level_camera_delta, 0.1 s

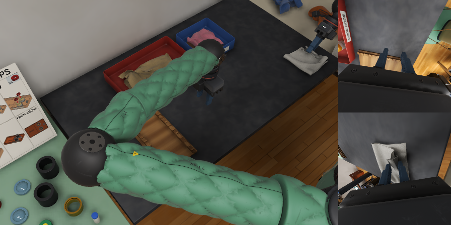R 612 1059 1108, -48 79 -38, 58 61 54, 20. L 120 939 749, 0 100 0, 63 0 -78, 36. Base. Camera 1091, 0 81 59, 100 0 0

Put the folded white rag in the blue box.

R504499503 L500500500
